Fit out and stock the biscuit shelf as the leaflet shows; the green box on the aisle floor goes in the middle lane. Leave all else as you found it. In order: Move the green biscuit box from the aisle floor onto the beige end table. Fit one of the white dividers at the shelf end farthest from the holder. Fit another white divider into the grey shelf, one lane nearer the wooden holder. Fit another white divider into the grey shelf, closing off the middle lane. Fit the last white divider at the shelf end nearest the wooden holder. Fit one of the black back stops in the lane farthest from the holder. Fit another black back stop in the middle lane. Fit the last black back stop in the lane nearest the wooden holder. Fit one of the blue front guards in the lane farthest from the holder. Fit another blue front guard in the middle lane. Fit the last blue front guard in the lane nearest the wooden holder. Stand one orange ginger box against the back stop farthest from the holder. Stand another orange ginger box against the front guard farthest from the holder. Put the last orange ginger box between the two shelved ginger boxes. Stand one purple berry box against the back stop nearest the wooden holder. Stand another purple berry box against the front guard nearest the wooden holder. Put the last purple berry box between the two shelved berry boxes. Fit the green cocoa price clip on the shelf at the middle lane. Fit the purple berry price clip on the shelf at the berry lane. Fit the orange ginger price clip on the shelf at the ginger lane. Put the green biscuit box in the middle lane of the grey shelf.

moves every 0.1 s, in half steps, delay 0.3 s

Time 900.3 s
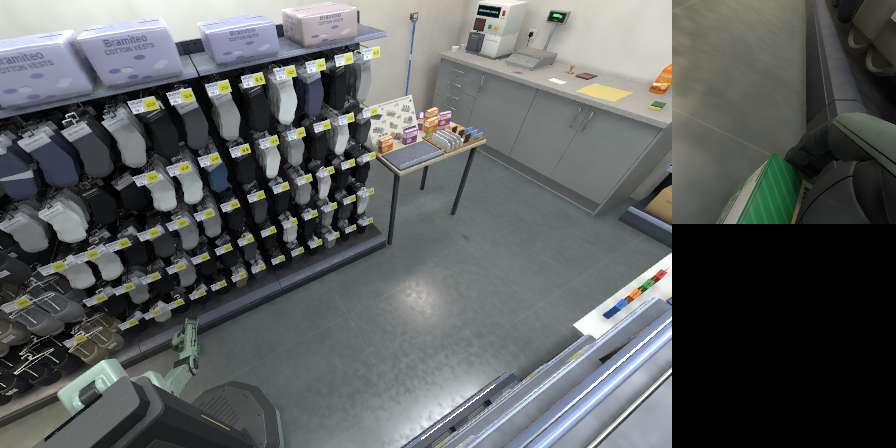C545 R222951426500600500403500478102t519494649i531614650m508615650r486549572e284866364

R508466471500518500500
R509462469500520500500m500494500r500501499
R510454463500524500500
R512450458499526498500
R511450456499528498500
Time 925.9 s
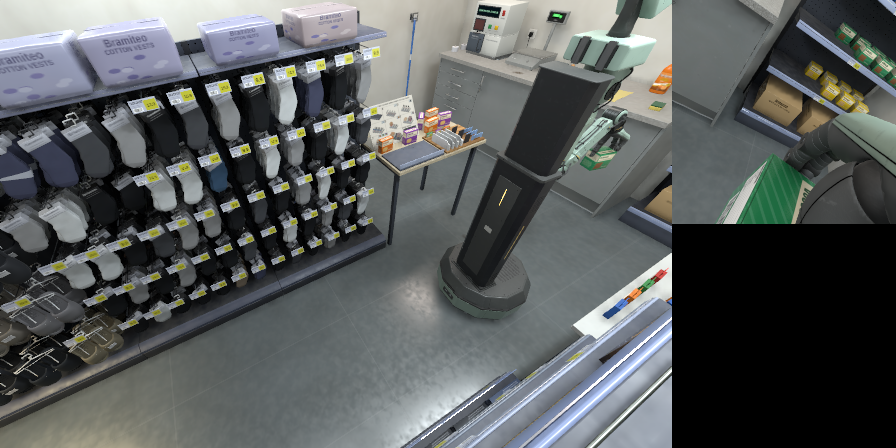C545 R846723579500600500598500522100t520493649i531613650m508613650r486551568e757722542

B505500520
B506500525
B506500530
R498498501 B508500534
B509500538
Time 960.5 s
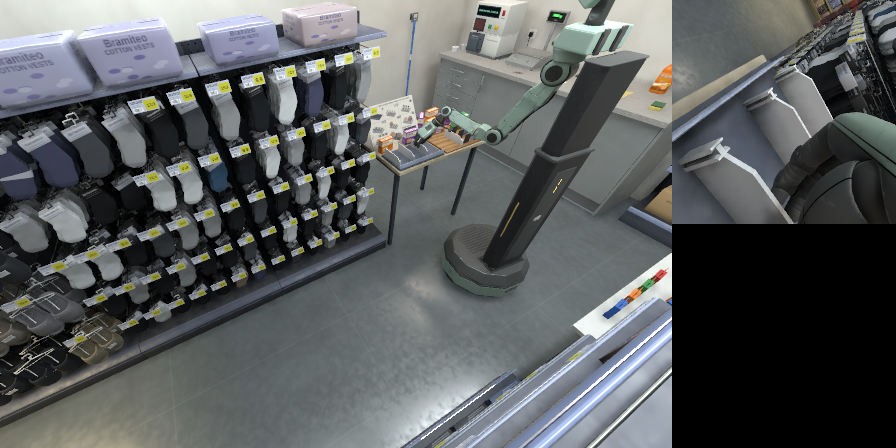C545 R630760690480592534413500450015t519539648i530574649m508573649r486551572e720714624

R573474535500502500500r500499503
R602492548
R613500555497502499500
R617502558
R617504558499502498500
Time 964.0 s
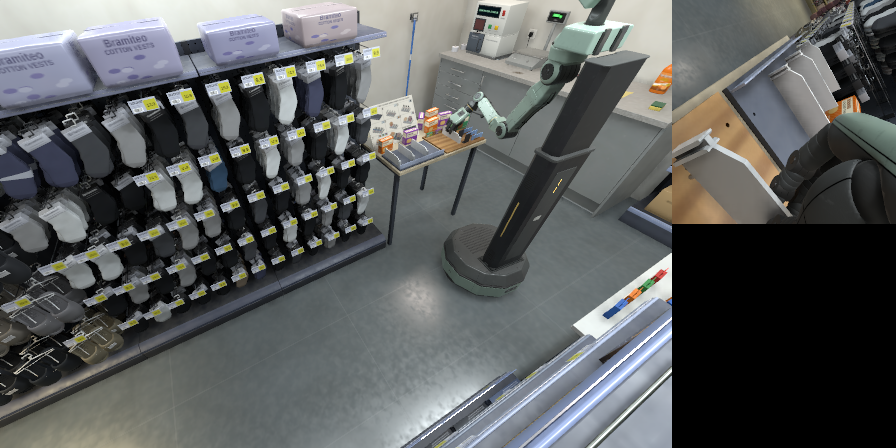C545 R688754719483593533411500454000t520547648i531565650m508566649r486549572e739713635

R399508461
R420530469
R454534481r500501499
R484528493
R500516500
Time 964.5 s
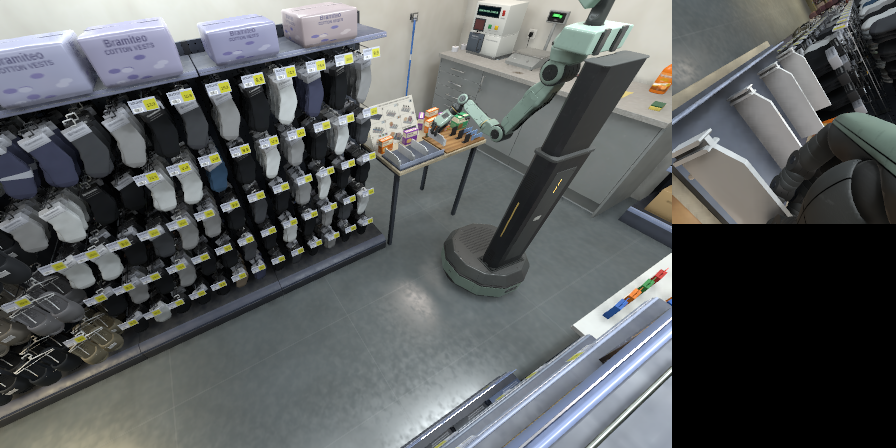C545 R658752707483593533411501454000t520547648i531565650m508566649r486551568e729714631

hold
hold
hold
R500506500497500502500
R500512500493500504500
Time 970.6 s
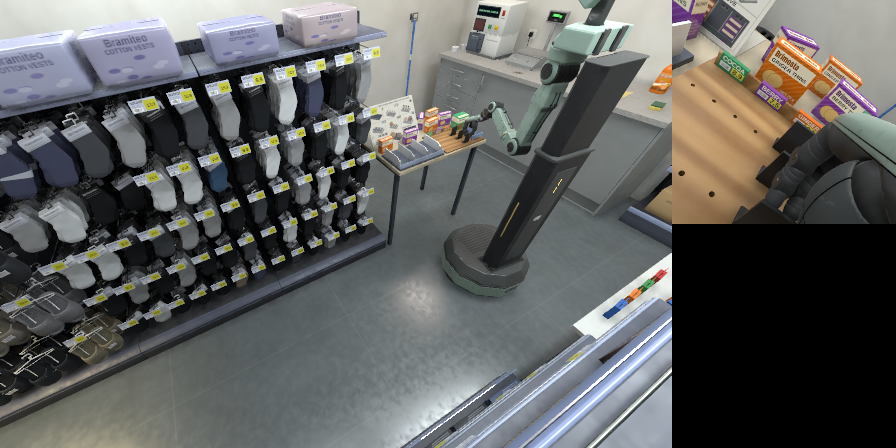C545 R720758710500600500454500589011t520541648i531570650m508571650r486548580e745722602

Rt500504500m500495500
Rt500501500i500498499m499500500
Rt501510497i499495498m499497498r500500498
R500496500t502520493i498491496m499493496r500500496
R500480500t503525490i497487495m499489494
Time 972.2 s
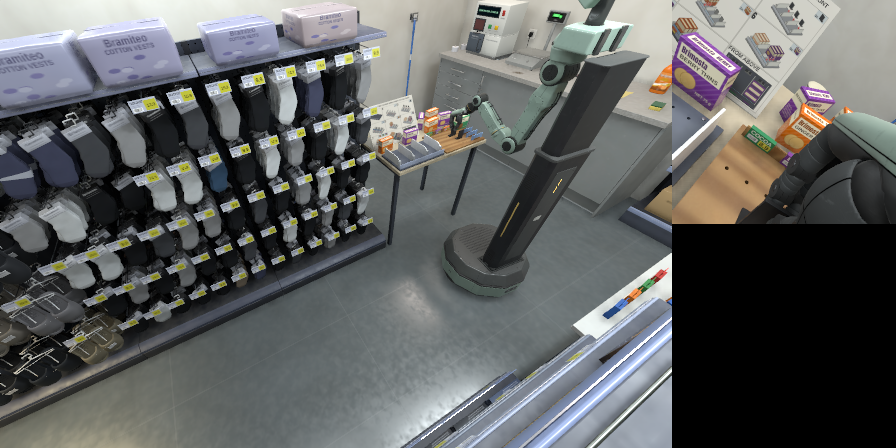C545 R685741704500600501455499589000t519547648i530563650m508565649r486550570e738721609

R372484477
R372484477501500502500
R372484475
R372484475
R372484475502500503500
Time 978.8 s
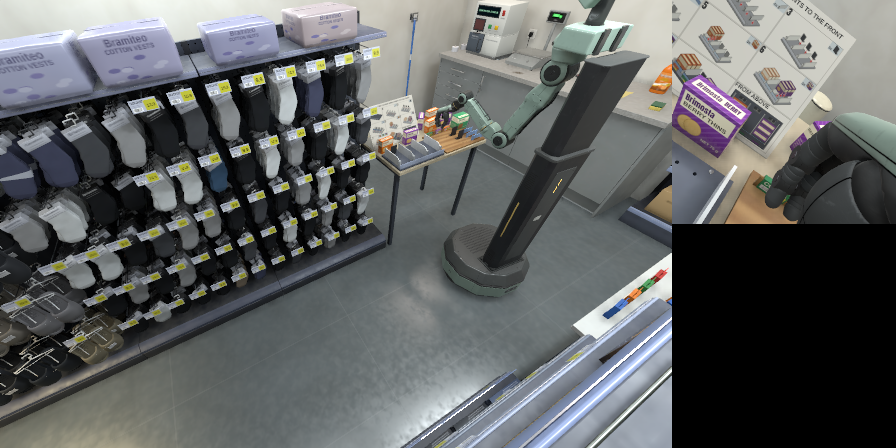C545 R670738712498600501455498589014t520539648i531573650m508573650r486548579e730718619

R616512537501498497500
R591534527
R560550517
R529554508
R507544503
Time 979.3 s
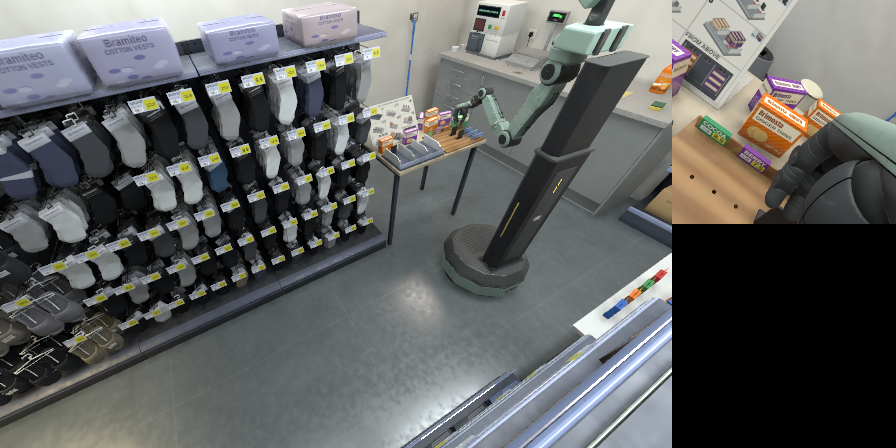C545 R705739722499600501454499589014t520539648i531573650m508573650r486548579e740719621

R497522499
R497506499
hold
hold
R499526498497502499500
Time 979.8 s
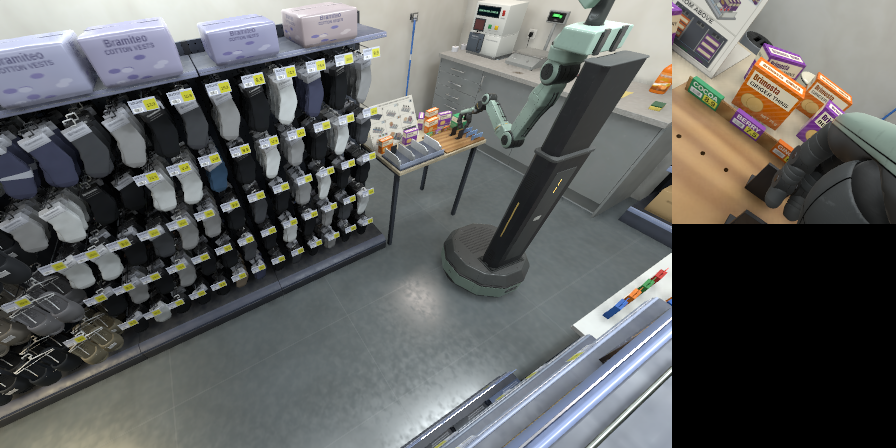C545 R713750725500600500454499589014t520539648i531573650m508573650r486548579e742719618

R497548499t500501500i500498500m500499500
R497544499t500504500i500495500m500495500
R500526500i499494500
R502512499t500504500i499494500m500495500
Rt500504500i500494500m500495500
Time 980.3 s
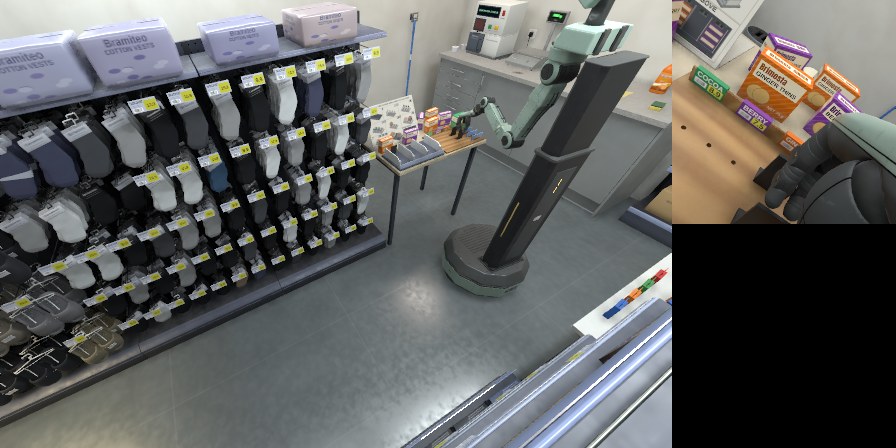C545 R712757724500600499455501589013t520540648i531572650m508573650r486548579e742720618

Rt500504500i500495500m500495500
Rt500504500m500495500
Rt500505499i499497499m500498499
Rt501514495i498493497m499495497r500500497
R500498500t502523490i497489495m499491494r500500496
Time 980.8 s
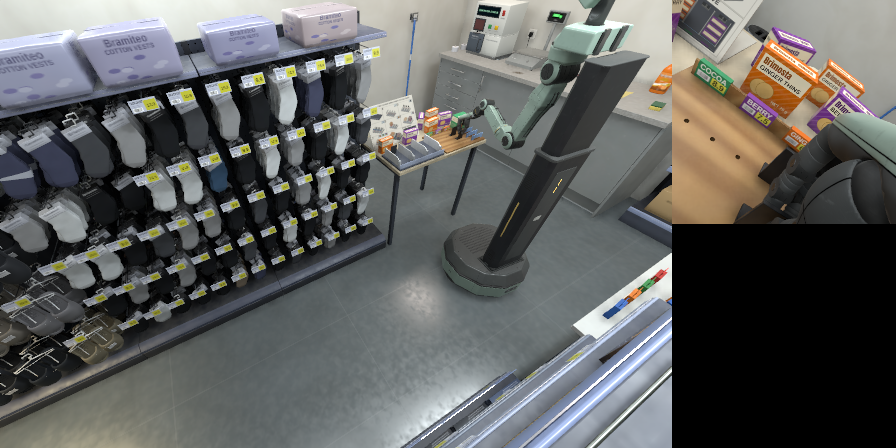C545 R713759724500600499455501589001t520544649i531564651m508566650r486548579e742720616

R500480500t503525490i497488495m499489494
R495460499t503525490i497486494m499488494r500500497
R467446492r500500497
R433442482r500500497
R403452475r500501497
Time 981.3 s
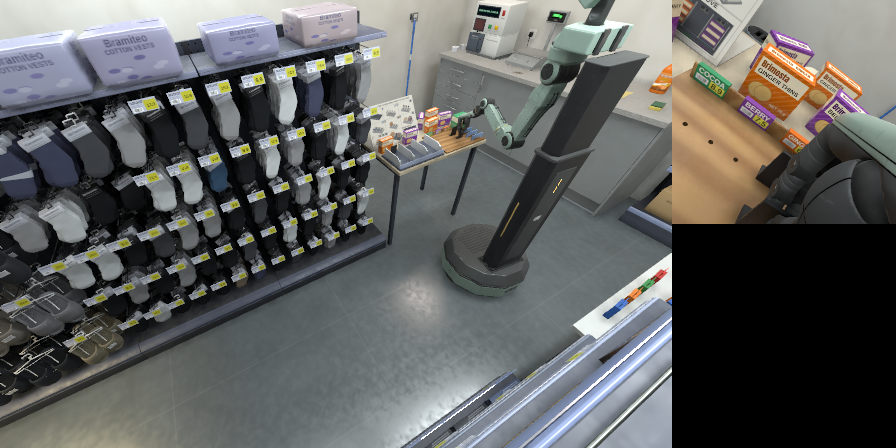C545 R712756724500600500455500589000t520547648i530563650m508564649r486548576e742720617

R384466470503500501500r500501497
R378474469
R378476469501498502500r500501497
R378476469
R377476467501500502500
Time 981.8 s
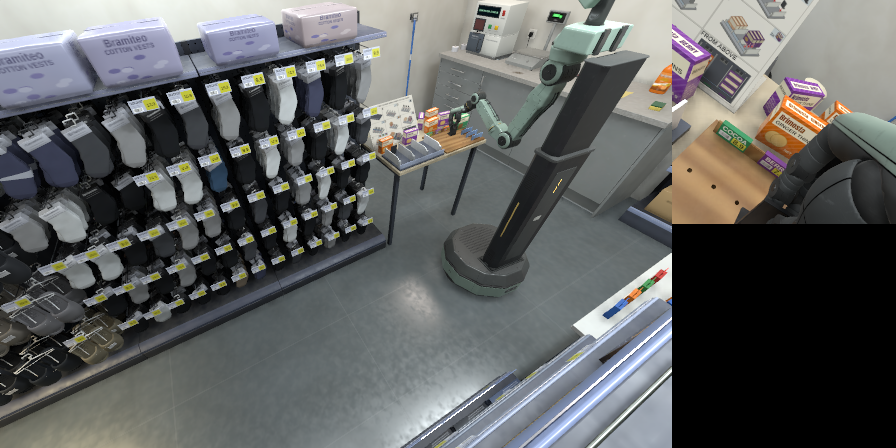C545 R689744718500600501455499589000t520547648i531563650m508564649r486549571e737719618

R377476467502500503500r500502498
R378476469
R378476469501498502500
R380476468
R380484468501500502500
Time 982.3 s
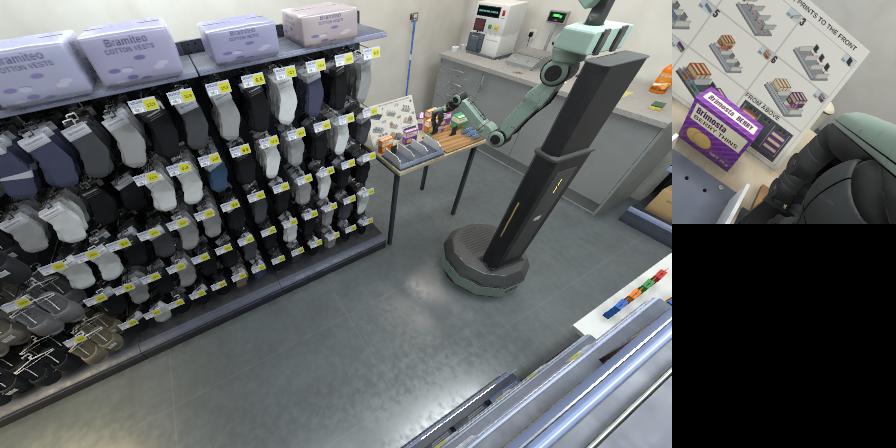C545 R655738709499600502455498589000t520547648i531563650m508564649r486551568e724716621

R378498469502500503500
R388530470
R404560474
R439582484501500502500
R468586494
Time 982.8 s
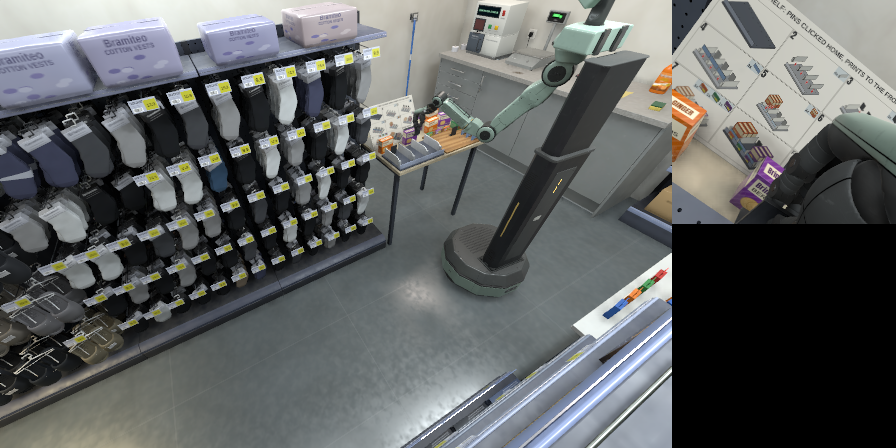C545 R622735701499600503455496589000t520547648i531563650m508564649r486552567e706709625

R489568497
R500538500
R504518500
hold
hold
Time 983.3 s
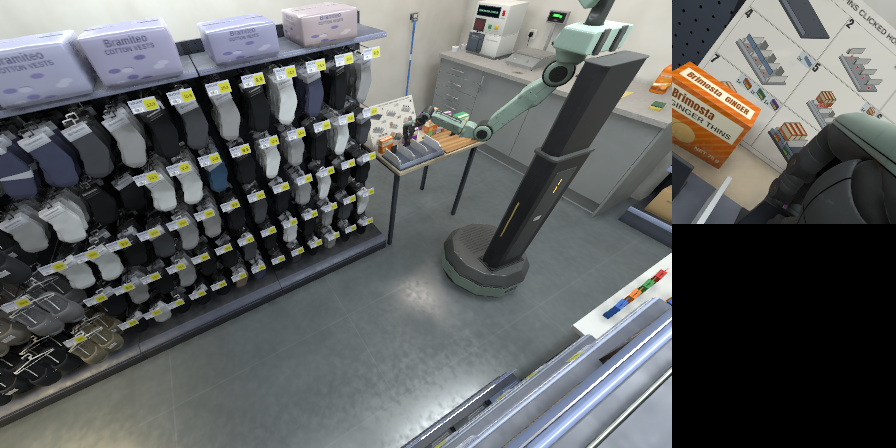C545 R609753697499600504455496589000t520547648i531563650m508564649r486552567e699706624

hold
hold
R502506503499502503500
R501512506499506503500
R500514504
R498512501
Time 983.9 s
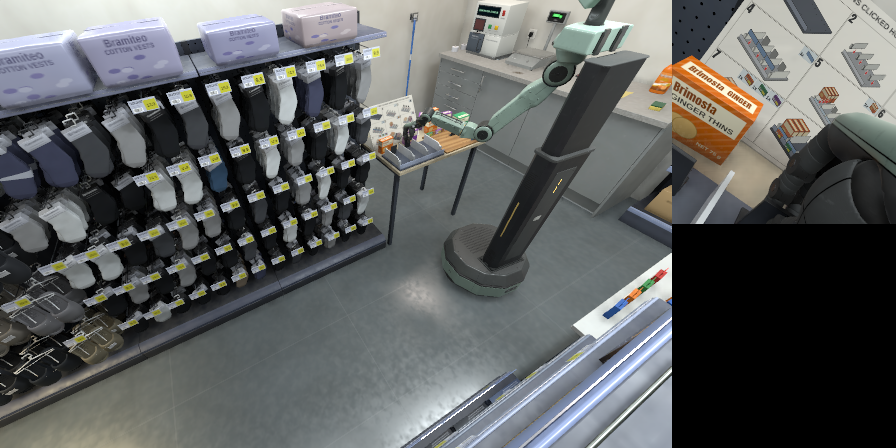C545 R609755698498600504455496589000t520547648i531563650m508564649r486552567e700707623

R500512500
R502510499
R500506500
R500502500
hold
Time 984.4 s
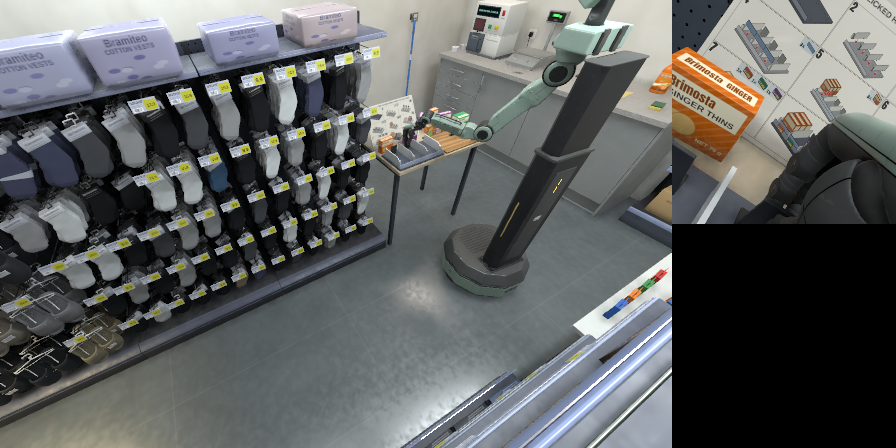C545 R610759698497600503457496590000t520547648i531563650m508564650r486552567e700707623

hold
R500508500t505536483i495480491m499483491r500499501
R500518500t507545475i493475487m498478487
R503534501t507546474i494474487
R503546501
R504550500i494475487r500501499
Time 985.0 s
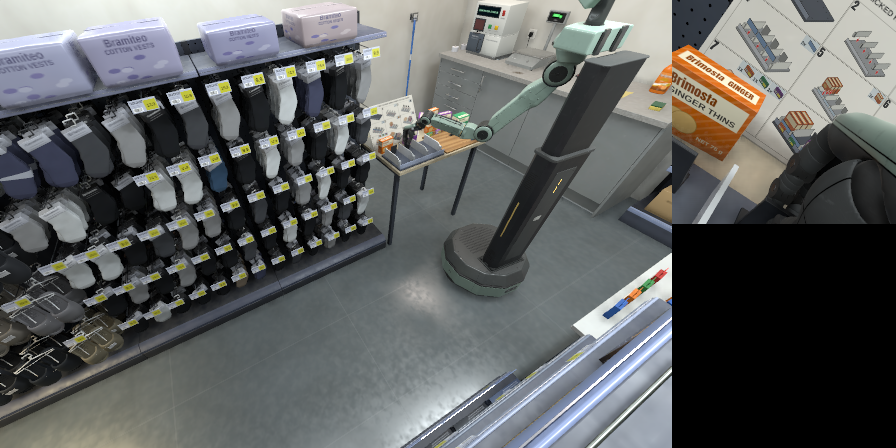C545 R609759698497600504457495590000t519547648i530563650m507564649r486552567e700707623

R503548501496500498500
R503532501
R503516501t505536482i496481491m498484491
R503506501t501513495i499493497m499494497
R503500501t501500500i501500500m501500500
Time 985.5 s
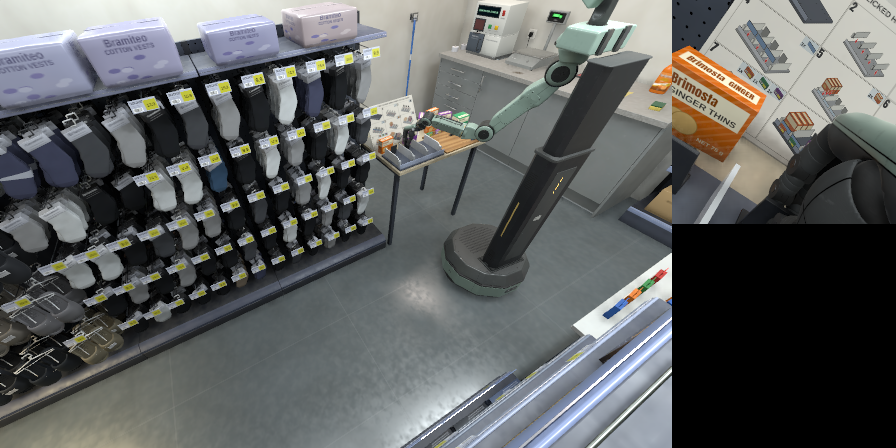C545 R609760698495600505457494590000t519547648i530562650m509563649r486552567e700707623

R505498501t502500500i503500500m503500500
Rt501500500i501500500m501500500
Rt500500499i500500499m500500499
Rt499498499i500502499m501502499
Rt499494499i500509499m500507499r500498504
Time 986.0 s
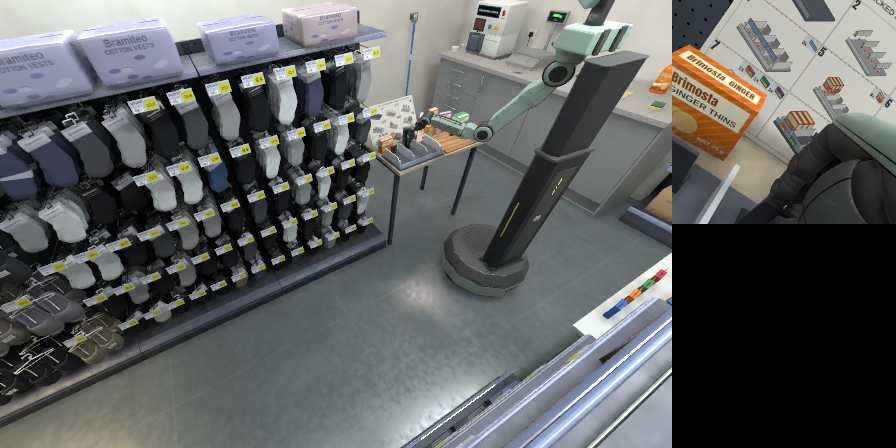C545 R609760698496600503457496590001t520545648i530564650m508565650r486552567e700707623

R501488502t499493500i500510499m500509500r500498506
R500468500t500496501i501507500m499506501r500499506
R500446500t500500501i501502501r500499507
R500430500m500499501r500499506
R516436514m500499500r500498505
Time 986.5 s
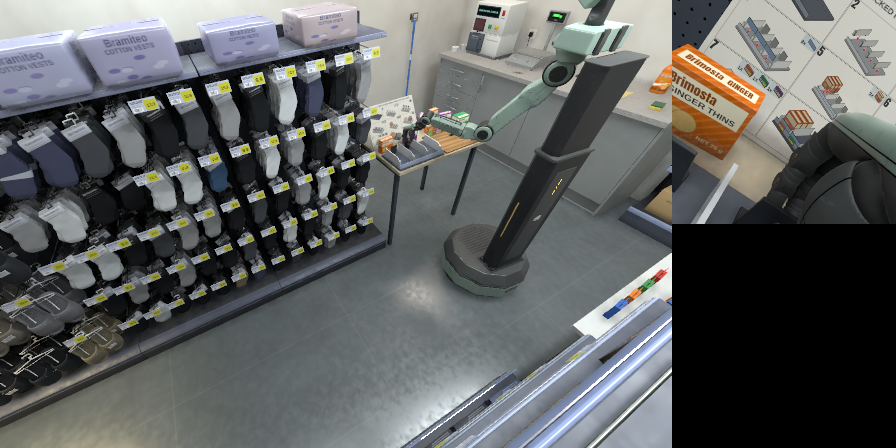C545 R610759698497600503457496590013t519540648i530571649m509571649r486550570e700707623

R540460539r500499503
R570482561499500498500
R592492575499498498500
R607494575499498498500
R614492571
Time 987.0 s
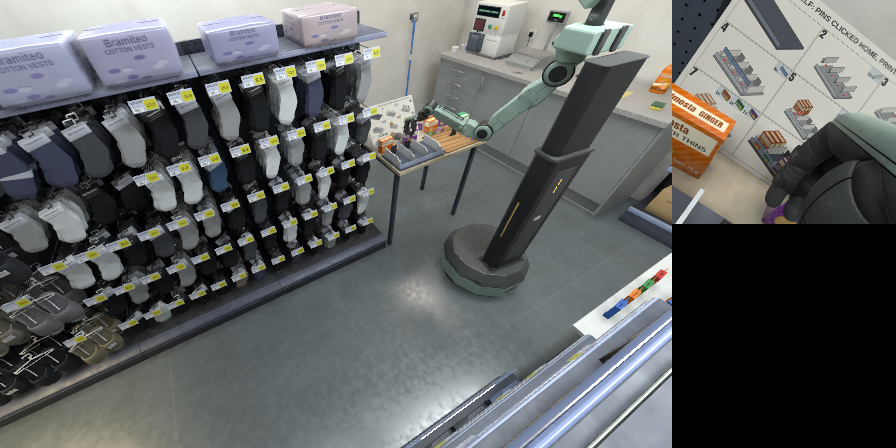C545 R614744702496600503457495590015t519539649i531574650m508573650r486548579e701706625

R619492561499500498500
R624492553499498498500
R626492545499498498500
R627494540
R628494534498500497500
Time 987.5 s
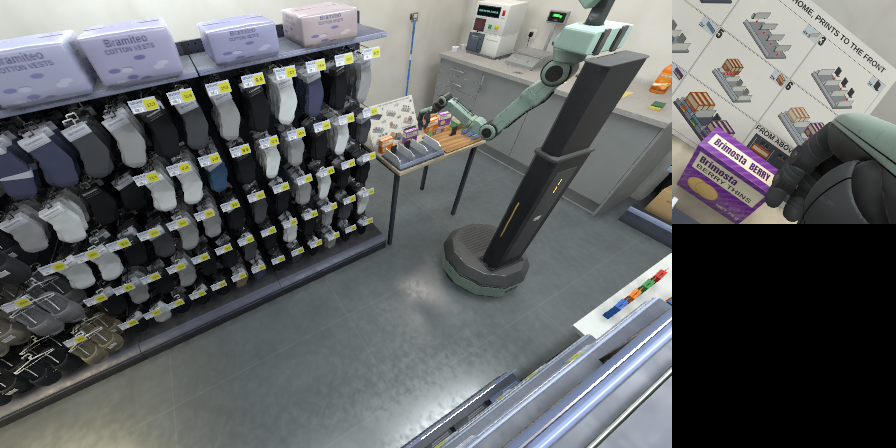C545 R643742721497600502456497590014t519539649i531573650m508573650r486548579e714710631

R627492532
R628494534
R630496533499498498500
R614510529
R586534522499500498500
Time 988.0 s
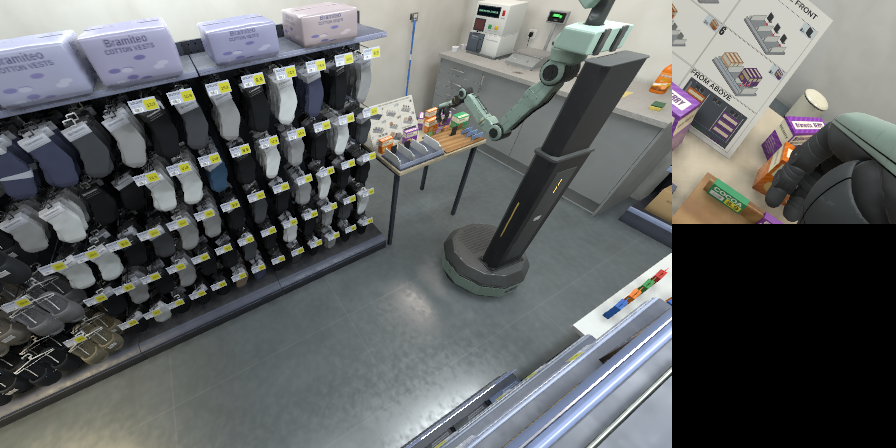C545 R678739732498600501455498589014t519539649i531573650m508573650r486548579e728713633

R553550514
R520552506
R502538499
R499518498
hold
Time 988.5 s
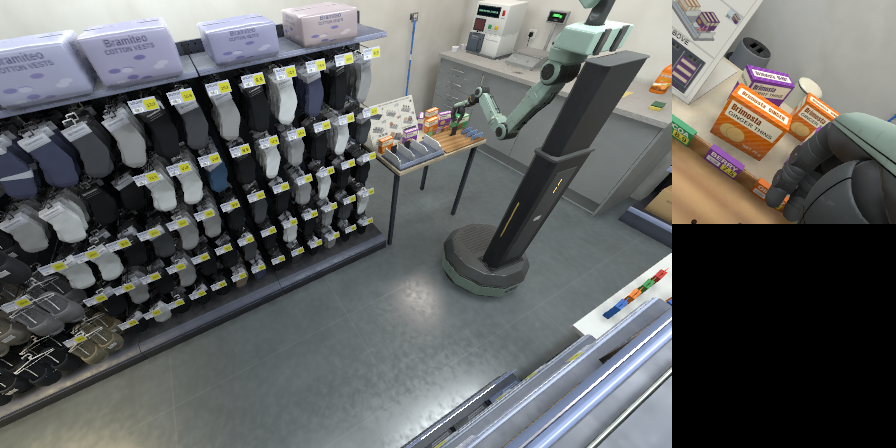C545 R705745739499600500454499589014t519539649i531573650m508573650r486548579e738714633

hold
hold
R497526499499500498500
R496550498499502498500t500501500i500497500m500499500
R497546499t500505500i500494500m500495500
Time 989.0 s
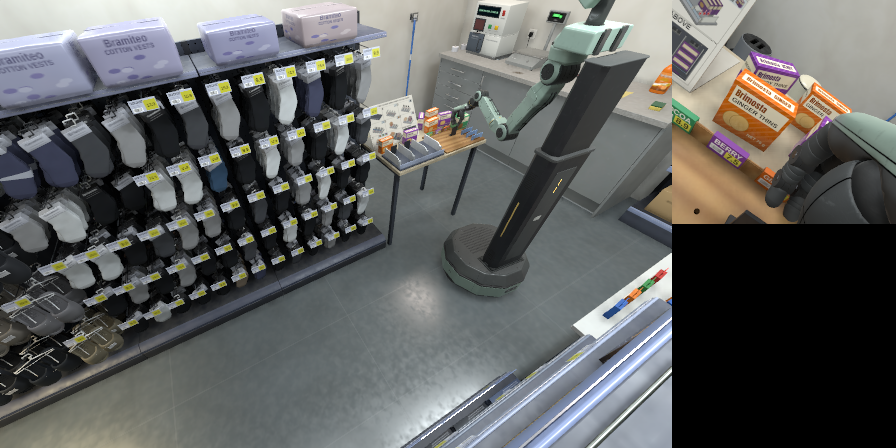C545 R705750739499600500454499589014t519539649i531573650m508573650r486548579e739715632

R500526500
R500512500t500504500i500494500m500495500
Rt500504500i500494500m500495500
Rt500504500i500494500m500495500
Rt501500500i499497499m500495500
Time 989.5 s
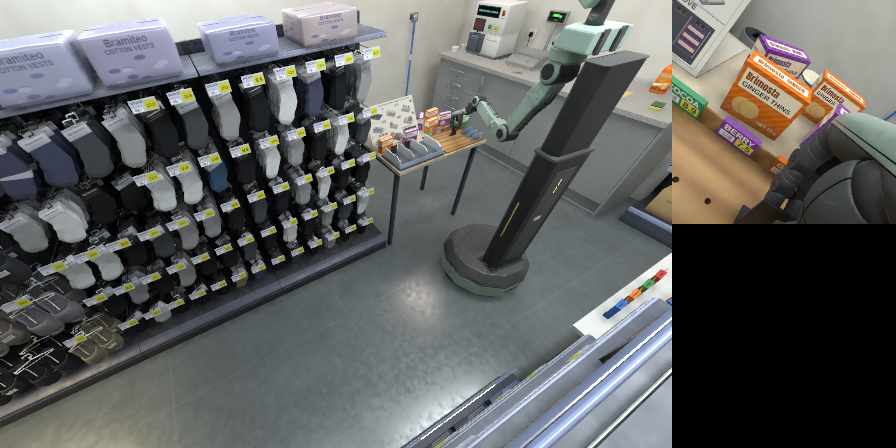C545 R705759739500600500455500589005t519544649i531568650m508568650r486548579e738715631

Rt501509497i498495498m500497498r500500499
Rt502519493i497492496m499494496r500500496
R500498500t503527489i497488495m499491494
R500482500t503525490r500500496
R496468498i498487495m499489494r500500497
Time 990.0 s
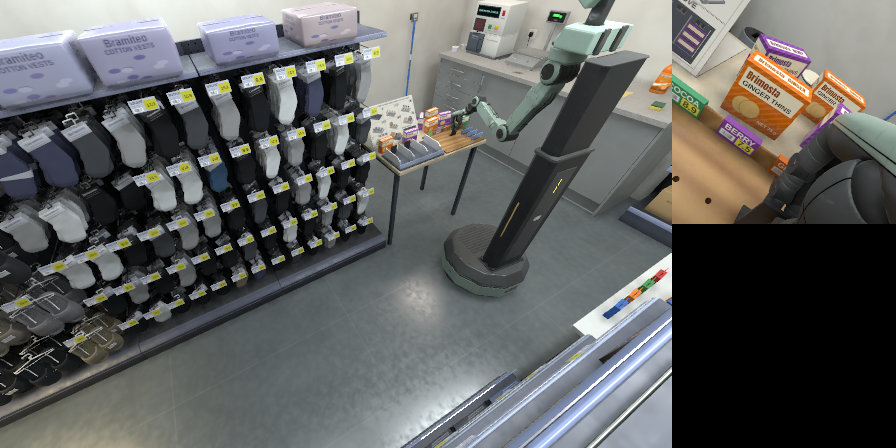C545 R705759739500600500455500589000t519545649i531564650m508564650r486548579e738715631

R474462488r500500497
R444464478r500501497
R415464468502500499500i496488495r500501497
R395460458503500501500
R388460454r500501497
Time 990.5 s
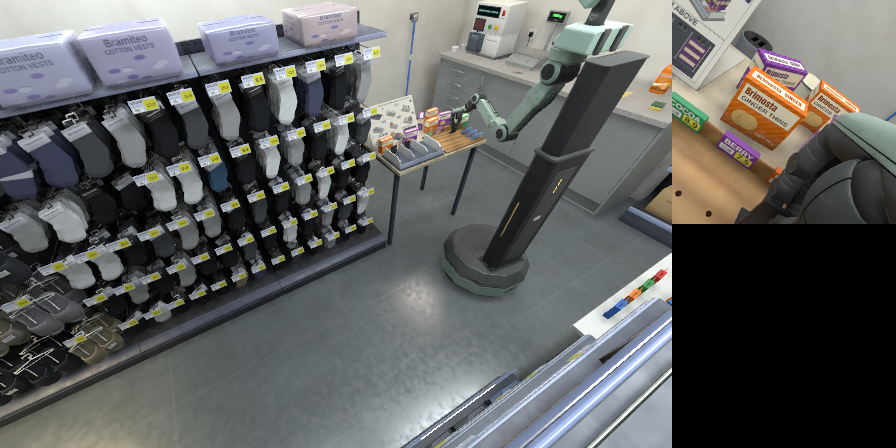C545 R701753737500600500455500589000t519546648i532563650m508565649r486548573e738715631

R389460455501498502500
R389458455501498502500
R389460455501500502500r500501498
R388466454501500502500
R388480454501498502500
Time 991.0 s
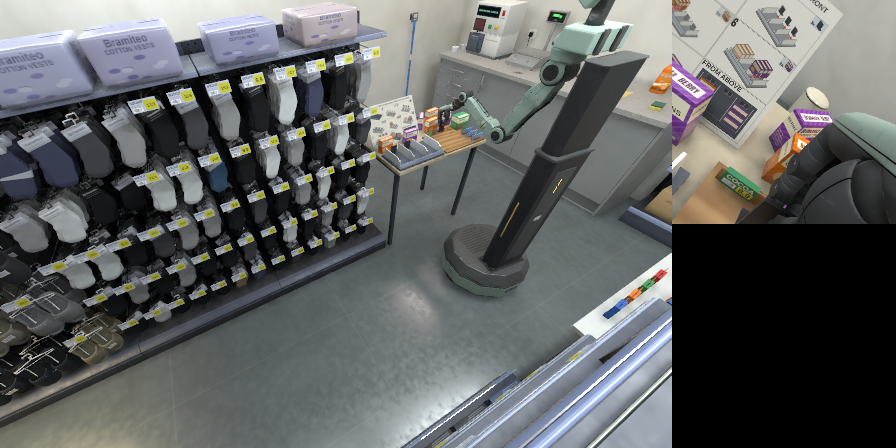C545 R672742726500600502454498589000t519547648i530563650m508564649r486550569e729715628

R392512458502498503500
R407546463
R438572475501500502500
R469582488
R490566495
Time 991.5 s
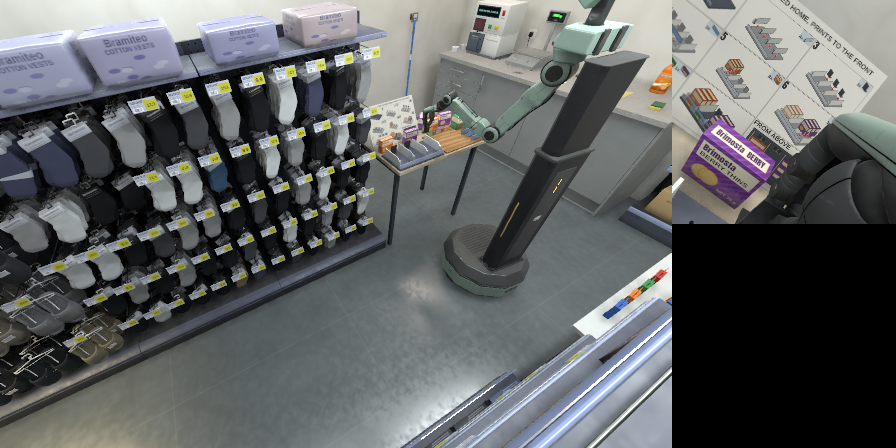C545 R642739714498600504454496589000t519547648i530563650m508564649r486551567e716712627

R500538500
R503516501
hold
hold
R502508503499504503500
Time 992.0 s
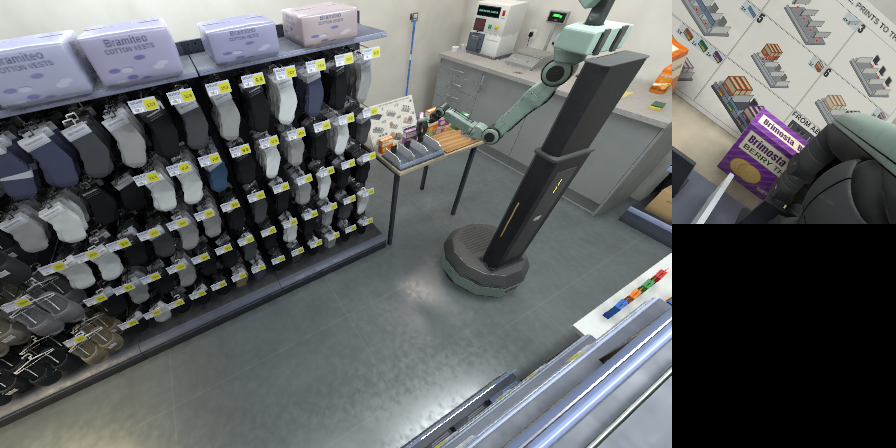C545 R635755711498600504454496589000t519547648i530563650m508564649r486551567e714713624

R502516503499506505500
R501516502498504504500
R501512502
R501512502
R500512500
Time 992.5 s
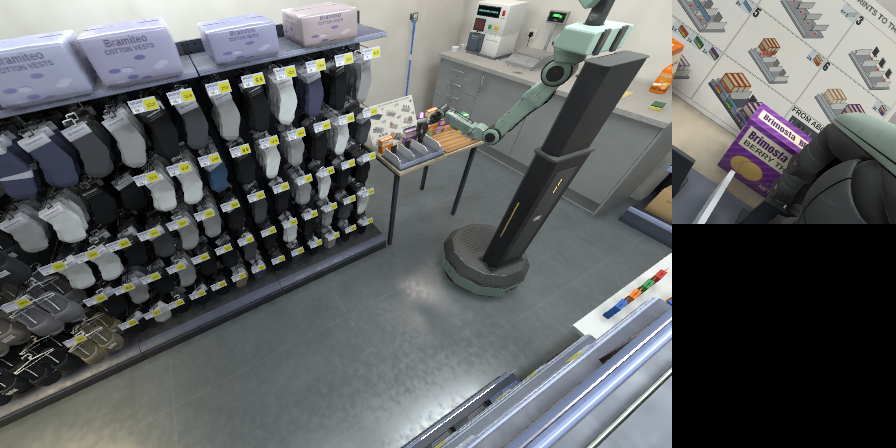C545 R635757711496600503457495590000t519547648i530563650m508564649r486551567e715713624

R500506500
hold
hold
R500510500t505536483i496482492m498484491r500500501
R500520500t507545474i495477488m498479487
R502534499t508546473r500501500
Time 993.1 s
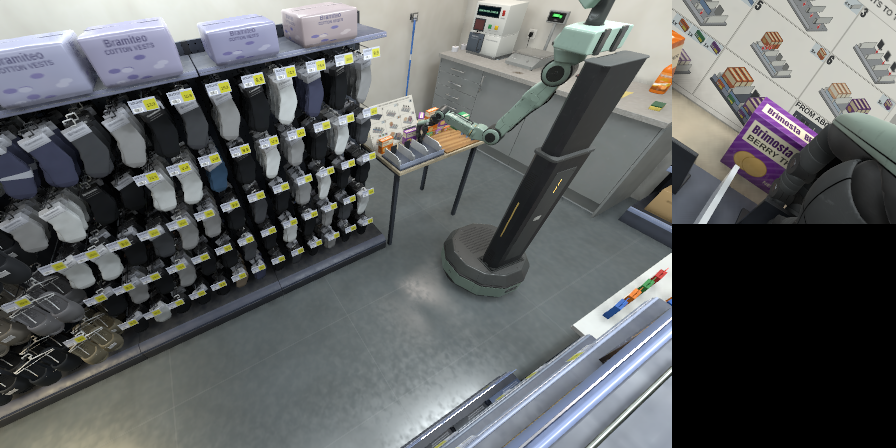C545 R635759711496600503457495590000t519547648i530563650m508564649r486551567e715713624

R504548500499502498500i495477488m503480488
R504552500t508545474i495475488m500479488
hold
R500534500
R501516502t505536483i495482492m499484492
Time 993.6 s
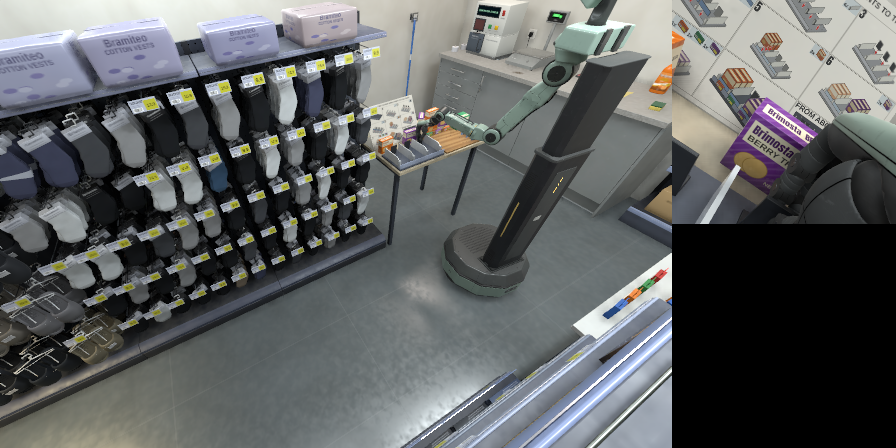C545 R635760711494600505457493590000t519547648i530563650m507564648r486552568e715713624

R501506502t502513495i499494497m500494497
R501500502t501500500i502500500m500500499
Rt501500500i504500500
R500500500t500500499i501500500m500500499
Rt499500500i500501500m500501500
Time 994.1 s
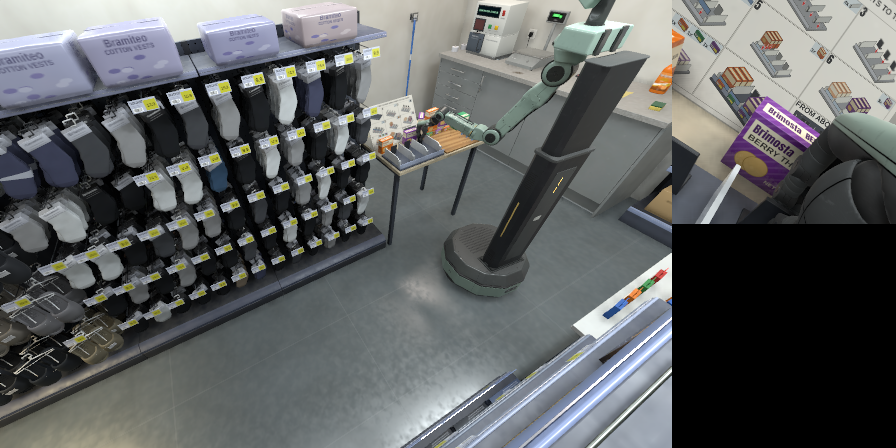C545 R635760711495600504458495590000t519547648i526563650m507564649r486552567e715713623

R500500500t499498499i501503499m500503500
Rt499494500i501509499m500507500r500498503
Rt500493500m500507501r500497507
R500486500t500496501i500506500m500504501r500497508
R500466500t501500501r500498508
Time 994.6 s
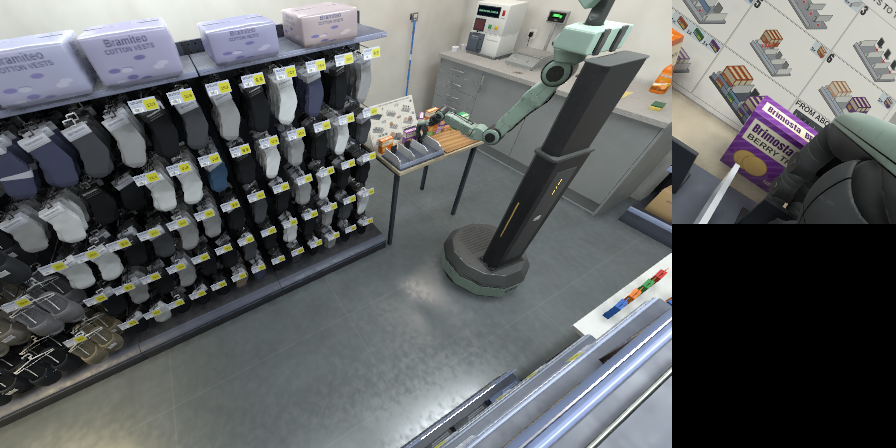C545 R635760711496600503458495590003t519544648i531565650m508567649r486552567e715713624

R500444500r500500505
R502428499i500501500r500500504
R520442502t500501500
R548474506t500506499i499499500m500498500r501500500
R583498510499498498500t500501500i500499500m501500500r500500501
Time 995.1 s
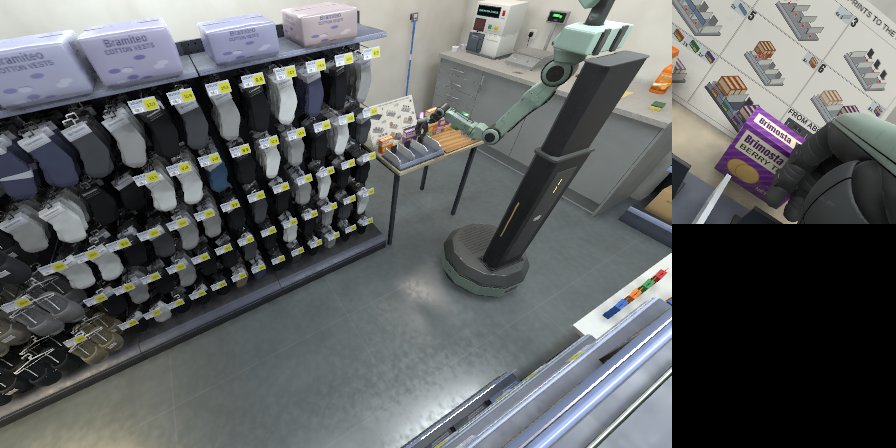C545 R635753711496600503458495590015t519539649i531573649m508573649r486548578e715713624

R609510511t500503499i499500500m500499500r500500501
R624514511t500497500i500499500m500501500r500500501
R628514511498500497500
R627514512
R625514513498498497500
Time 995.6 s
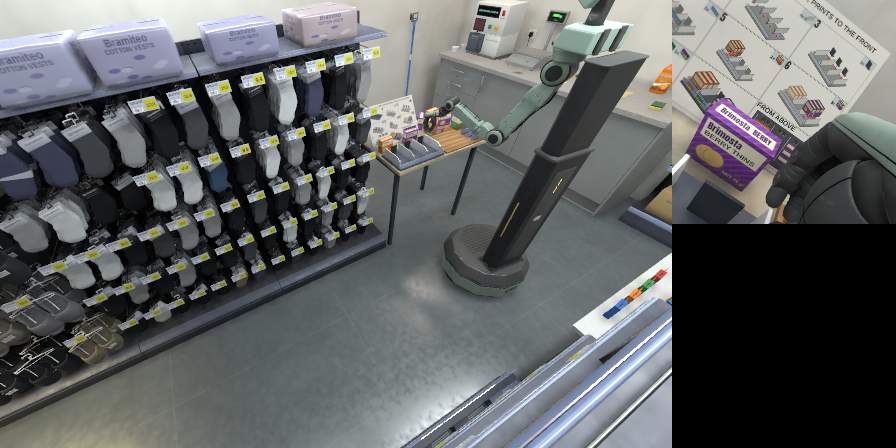C545 R652746713496600503457495590011t520542648i531573649m508572649r487548580e723716622

R625514513
R625514513
R626514510498500497500
R626514510
R625514513498498497500
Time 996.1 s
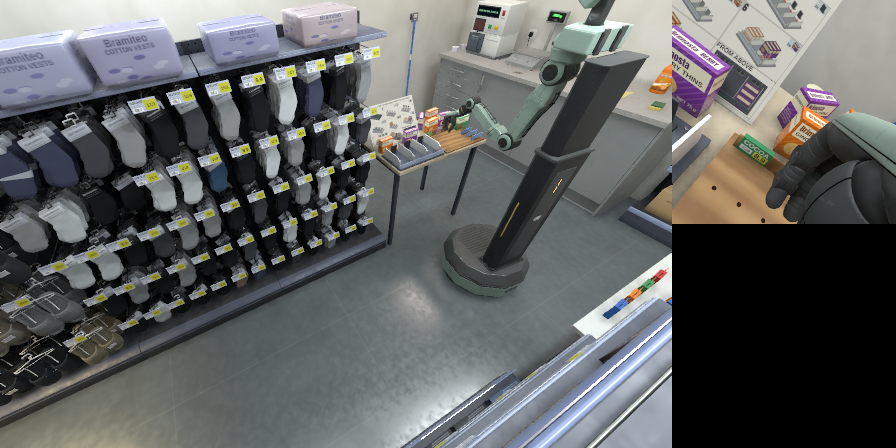C545 R687750716497600502456497590013t520540648i531572649m508572649r487549580e737720614

R625514513
R622514512
R617516511
R590520509498500497500
R554524507
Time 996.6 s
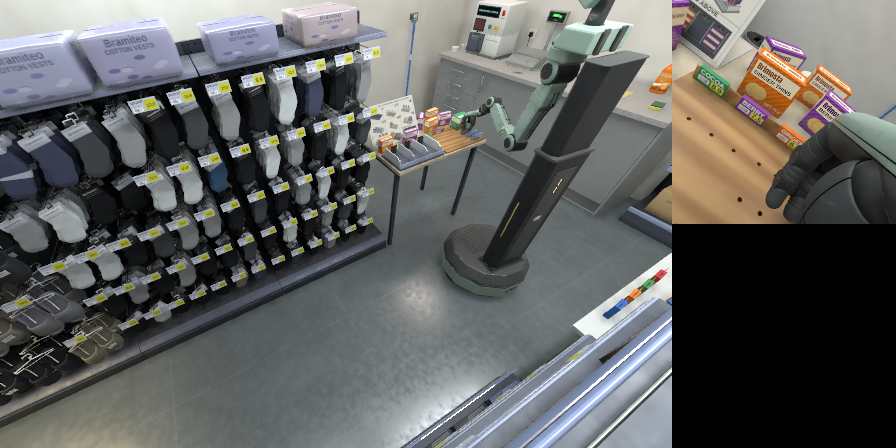C545 R722753720498600501454498589013t520540648i531572649m508572649r487549580e745721612

R525518503
hold
hold
hold
hold
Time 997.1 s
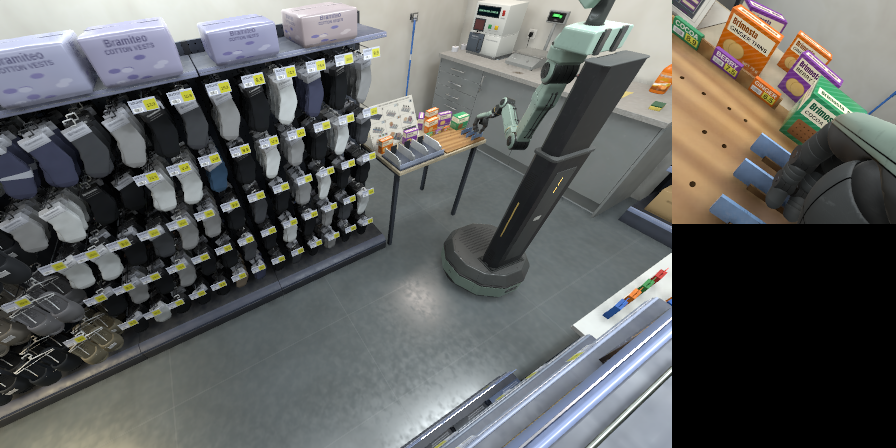C545 R742759722499600500454500589013t520540648i531572649m508572649r487549580e749720614

R498520501
R497538499m500499500
R497536499t500504500i500497500m500496500
R498522501502500499500
R500512500i500496500m500496500
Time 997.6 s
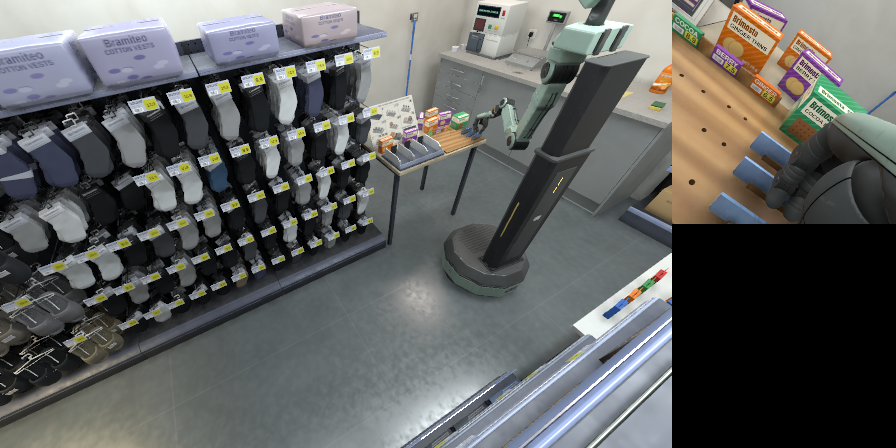C545 R742760722500600500454500589013t520540648i531572649m508572649r487549580e748720614

Rt500503500i500496500m500496500
Rt500503500m500496500
Ri500496500m500496500
Rt500503500i500496500m500496500
Rt500499500i500496500m500501500
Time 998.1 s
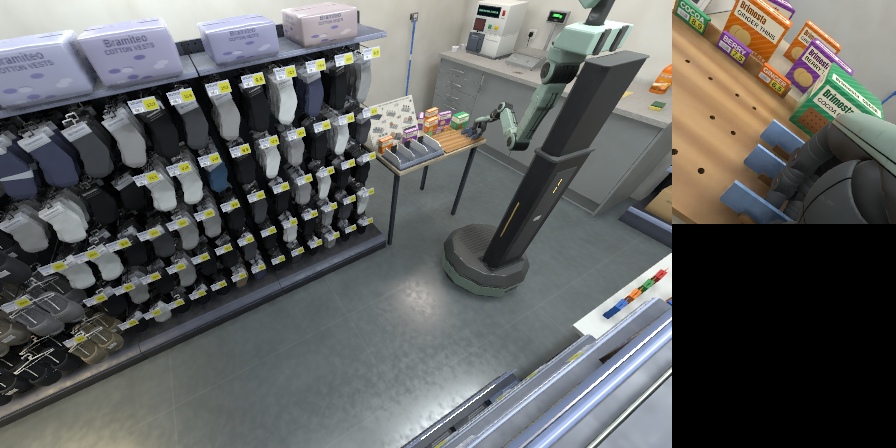C545 R742766721500600500454500589005t520544648i531568650m508568650r487549580e748721612

Rt500503499i500500499m500499499
Rt501509497i499498499m500497498r500500497
R500496500t501515495i499496498m500493497r500500496
R500480500t501514495i498494498
R496462498m499493497r500500496
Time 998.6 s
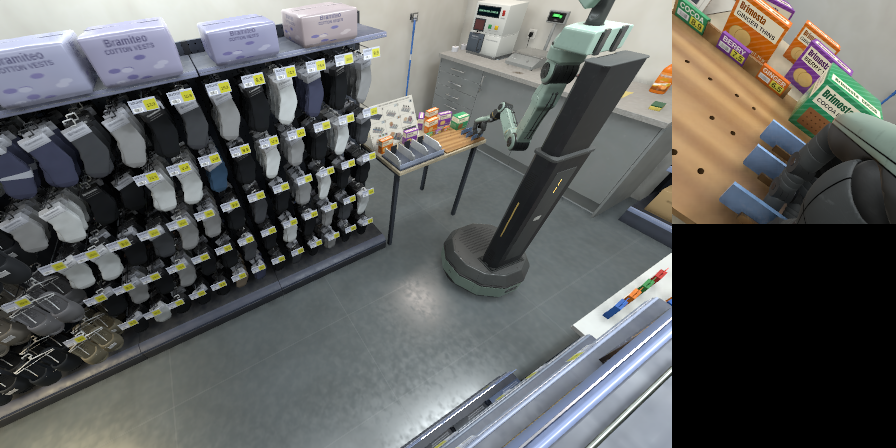C545 R742766721500600500454500589001t520544649i531564650m508565650r487549580e748721612

R477444488i498493498
R453434477i499493497r500500497
R422450461r500500497
R397472450
R387488445i499494498r500501497
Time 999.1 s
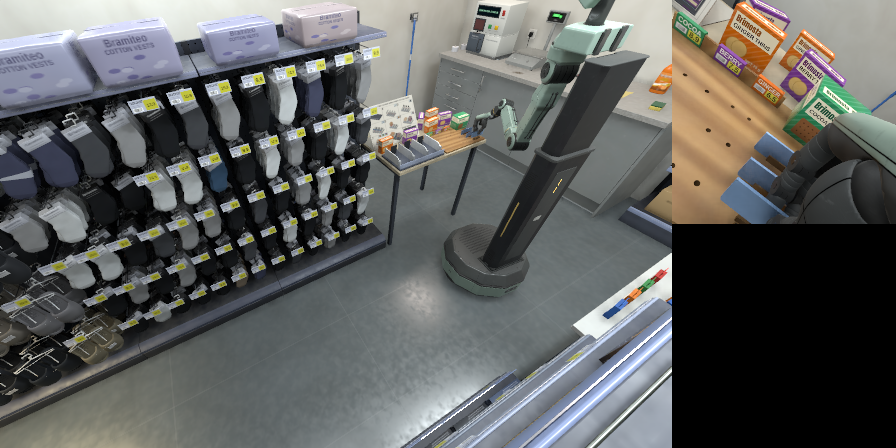C545 R740758721500600501454499589000t520547648i530565650m508564649r487549574e748721612

R387496445
R389500444501498502500r500501497
R389498444
R387498445r499501498
R387500445499500503500
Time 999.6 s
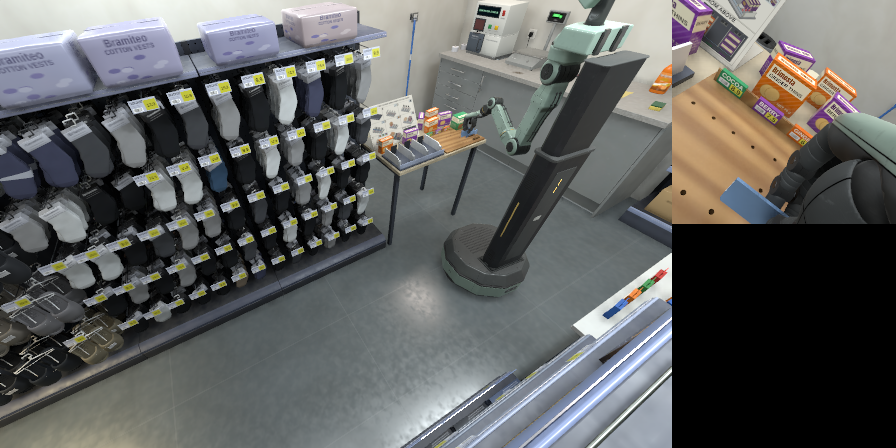C545 R713750707501600501455500589000t520547648i531565650m508564649r487549570e744722602

R388500447
R388498447r500501499
R387498445
R389498444501500502500
R389500444
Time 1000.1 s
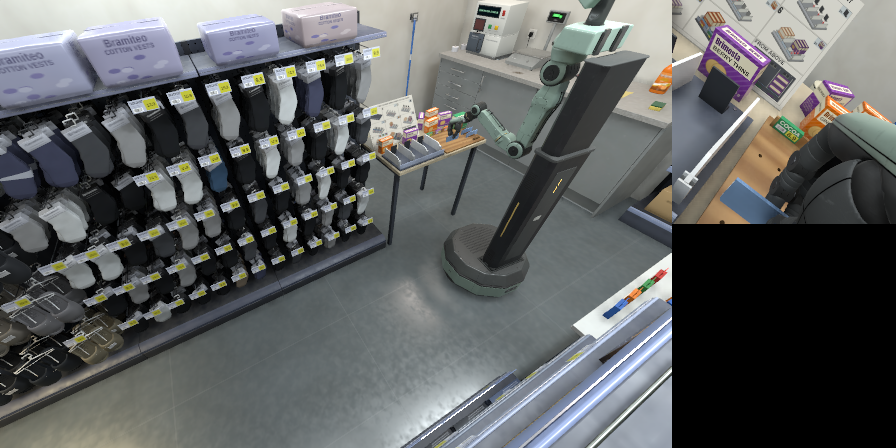C545 R682750692500600502454499589000t520547648i531565650m508564649r486551568e743722598

R387498445
R388498447499498503500
R388498447
R389498444
R389498444
